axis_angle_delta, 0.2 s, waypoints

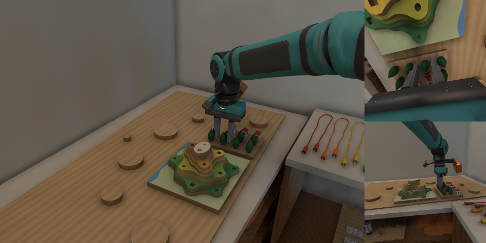R 770 -140 10, 0 0 -100, 90 44 0, 30. Camera 184 407 503, 73 -49 -49, -56 -83 -1

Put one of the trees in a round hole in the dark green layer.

position: 0.0 0.0 -0.5
